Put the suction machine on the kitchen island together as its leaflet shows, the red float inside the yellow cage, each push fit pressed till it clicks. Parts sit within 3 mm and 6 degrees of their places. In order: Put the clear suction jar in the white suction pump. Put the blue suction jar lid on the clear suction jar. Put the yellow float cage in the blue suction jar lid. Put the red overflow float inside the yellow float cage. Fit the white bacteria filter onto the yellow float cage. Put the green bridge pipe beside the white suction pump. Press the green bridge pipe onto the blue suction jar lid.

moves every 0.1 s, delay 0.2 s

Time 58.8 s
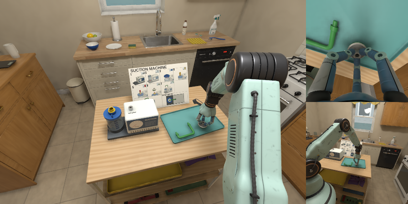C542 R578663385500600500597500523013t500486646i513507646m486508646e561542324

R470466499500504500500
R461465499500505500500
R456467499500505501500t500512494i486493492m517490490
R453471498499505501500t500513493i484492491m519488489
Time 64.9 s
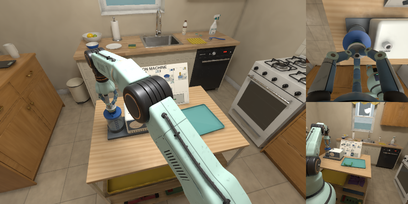C542 R443621381502600496595497470012t500487646i512506646m486508646e497556317

R500503499
hold
Rt500510495i486493492m516490491
hold
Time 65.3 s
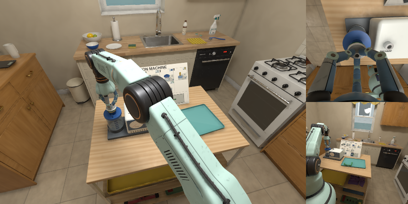C542 R443622381502600496595497468012t500487646i512506645m486508646e497556317

Rt500508496i489495494m512492493
Rt500503499i496498498m504497498
Rt500499500i501500500m500501500
Rt500497500i503502500m498502500
Rt500496500i504502500m496503500
Rt500485499i513508500m488507499
Rt500487500i511507501
Rm493505500
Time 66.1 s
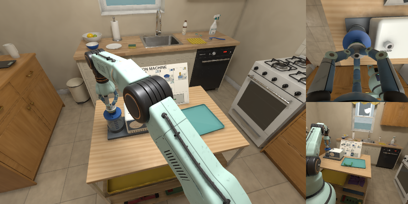C542 R443622381502600496595497468019t500483646i515508646m484509647e497556317

hold
hold
hold
Rm500499500
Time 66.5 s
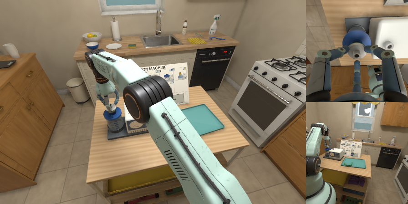C542 R443622381502600496595497468043t500470646i526514647m474515646e497556317

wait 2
R501491500
R503482499500501500500
R513479494500503500500
R525482489500505500500
R537488485500508500500
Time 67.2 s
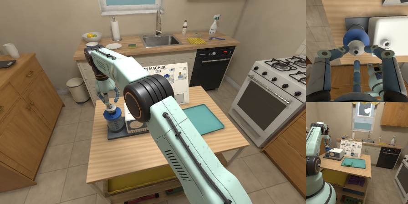C542 R444618381502600496594497467043t500470646i526515647m474515646e498555316

R546495483500509500500
R550500483500510500500
R551504484500510500500
R551508486500511500500
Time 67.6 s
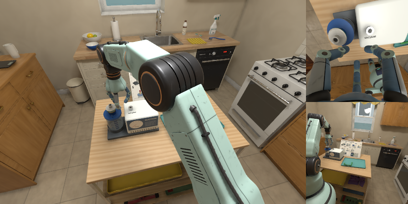C542 R459613375501600496590498457043t500470646i526515647m474515646e509537309

R550511488500511500500
R550513490500511499500
R549514491501512499500
R549516493501512499500
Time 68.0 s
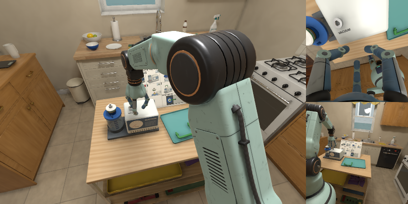C542 R483617368499600497581499441043t500470646i526515647m474515646e522525300

R550517494500512499500
R550519495500512499500
R549521497501512499500
R548523498501512499500
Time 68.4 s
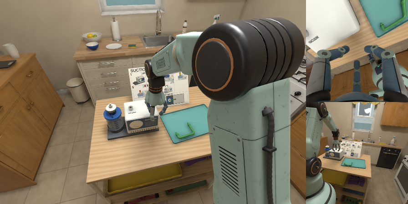C542 R505625366499600498569499427043t500470646i526515647m474515646e531520296

R547524499500512500500
R546525501500512500500
R545527502501511499500
R544529502501510498500
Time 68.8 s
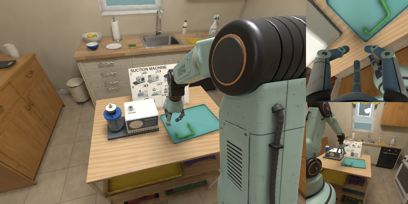C542 R524634365499600499556500417043t500470646i526515647m474515646e538520297

R542531504501510499500
R538532505501509499500
R532531505501507499500
R521527504500505499500
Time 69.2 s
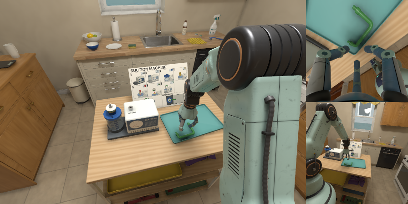C542 R545648367499600500540500408043t500470646i526515647m474515646e544523304

R510521502500503499500
R503512500
R501503500
R500500500
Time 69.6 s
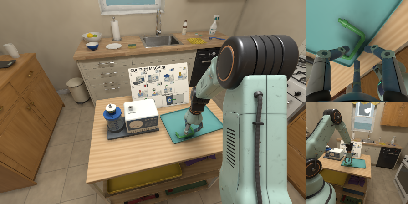C542 R553659368500600500534500406043t500470646i526515647m474515646e548529312

hold
hold
R501507499
R501515498
R501517499500501500500
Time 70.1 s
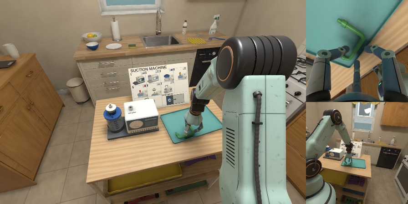C542 R553659368500600500534500406043t500470646i526515647m474515646e548530313

R500514501
R499510503
R498506505
R498503507
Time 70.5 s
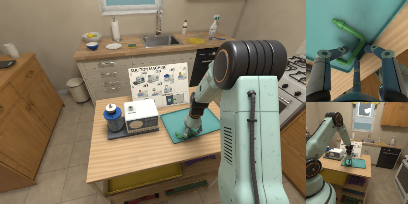C542 R554666368500600500533500406043t500470646i526515647m474515646e548533317

R498501507
R499501501
R501502495
R502505495
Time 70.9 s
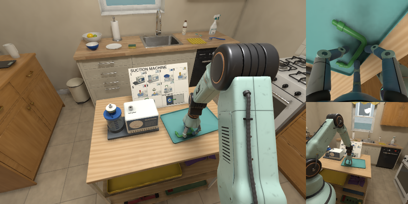C542 R553667370500600500533500406044t500470646i526515647m474515646e548535319

R501507498
R500505499
hold
hold
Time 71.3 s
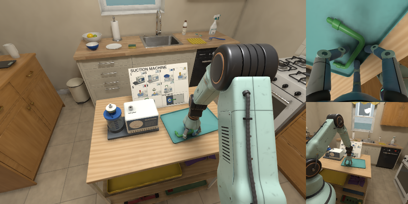C542 R553669369500600500533500406044t500470646i526515647m474515646e548536319

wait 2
Rt500504500i496498500m504498500
hold
Rt500504500i495497500m504498500
Rt500504500i495497500m504498500
